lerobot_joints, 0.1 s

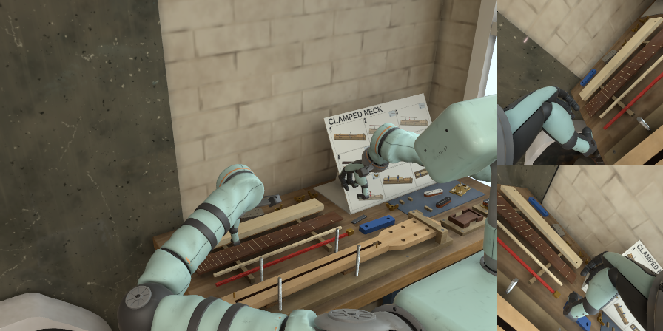R joints 72 58 -46 109 89 -105 93, 552 -179 167, -1 0 -100, 100 1 -1, 22, tips 13 14 91, 14 62 92, 5 37 62. L joints 72 58 -46 109 89 -107 94, 550 177 167, -1 0 -100, -100 -1 1, 22, tips 13 -14 91, 14 -62 92, 5 -36 63. Torso joints 237. Base. Camera -228 528 775, 79 -42 -45, -48 -88 -4
{"right_j1.pos": 71.6, "right_j2.pos": 58.1, "right_j3.pos": -45.8, "right_j4.pos": 109.2, "right_j5.pos": 88.6, "right_j6.pos": -105.4, "right_j7.pos": 92.5, "right_grip.pos": 28, "right_thumb_x.pos": 13.2, "right_thumb_y.pos": 14.1, "right_thumb_z.pos": 91.3, "right_index_x.pos": 13.6, "right_index_y.pos": 61.7, "right_index_z.pos": 91.9, "right_middle_x.pos": 5.3, "right_middle_y.pos": 36.6, "right_middle_z.pos": 62.4, "left_j1.pos": 72.1, "left_j2.pos": 57.8, "left_j3.pos": -46.3, "left_j4.pos": 109.4, "left_j5.pos": 89.0, "left_j6.pos": -106.8, "left_j7.pos": 94.5, "left_grip.pos": 28, "left_thumb_x.pos": 13.2, "left_thumb_y.pos": -14.1, "left_thumb_z.pos": 91.3, "left_index_x.pos": 13.6, "left_index_y.pos": -61.7, "left_index_z.pos": 91.9, "left_middle_x.pos": 5.3, "left_middle_y.pos": -36.4, "left_middle_z.pos": 62.7, "t1.pos": 237.2, "forward.pos": 0.0, "left.pos": 0.0, "turn_left.pos": 0.0}

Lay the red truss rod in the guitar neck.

{"right_j1.pos": 70.1, "right_j2.pos": 55.3, "right_j3.pos": -47.1, "right_j4.pos": 106.8, "right_j5.pos": 83.8, "right_j6.pos": -103.4, "right_j7.pos": 91.2, "right_grip.pos": 14, "right_thumb_x.pos": 14.2, "right_thumb_y.pos": 24.1, "right_thumb_z.pos": 90.3, "right_index_x.pos": 14.2, "right_index_y.pos": 56.7, "right_index_z.pos": 92.0, "right_middle_x.pos": 5.4, "right_middle_y.pos": 36.7, "right_middle_z.pos": 62.8, "left_j1.pos": 70.7, "left_j2.pos": 54.6, "left_j3.pos": -47.6, "left_j4.pos": 107.2, "left_j5.pos": 84.1, "left_j6.pos": -104.6, "left_j7.pos": 93.7, "left_grip.pos": 14, "left_thumb_x.pos": 15.2, "left_thumb_y.pos": -24.1, "left_thumb_z.pos": 90.3, "left_index_x.pos": 14.2, "left_index_y.pos": -56.6, "left_index_z.pos": 92.0, "left_middle_x.pos": 5.3, "left_middle_y.pos": -36.8, "left_middle_z.pos": 62.7, "t1.pos": 237.2, "forward.pos": 0.0, "left.pos": 0.0, "turn_left.pos": 0.0}
